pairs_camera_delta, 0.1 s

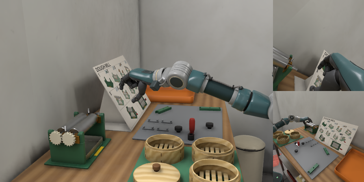R -32 8 1004, -46 65 60, -68 -70 22, 33, tips 15 13 124, 15 78 125, 6 43 74, -10 40 66, -22 39 60. Base. Camera 429, -3 -97 -24

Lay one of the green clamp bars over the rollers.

position x=+41 y=-5 z=+37 rotation rx=-0.9 ry=+8.8 rz=-2.3 grip=-9 thumb thumb_x=+1 thumb_y=+8 thumb_z=-1 index index_x=+1 index_y=-12 index_z=-1 middle middle_x=+0 middle_y=+0 middle_z=-1 ring ring_x=+0 ring_y=+0 ring_z=-2 little little_x=+1 little_y=+0 little_z=-1 | base forward=+0 left=+0 turn_left=+0.0
